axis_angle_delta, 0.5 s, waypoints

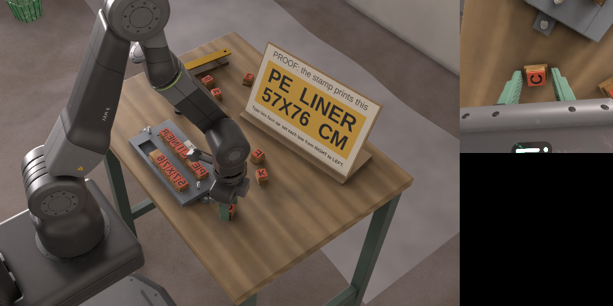R 386 -156 25, 0 0 -100, 86 52 0, 44. Base. Camera -72 -790 1114, 39 53 -75, 81 -59 0

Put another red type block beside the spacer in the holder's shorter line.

position: 0.0 0.0 0.0; gripper: 1.3
base: 0.0 0.0 0.0
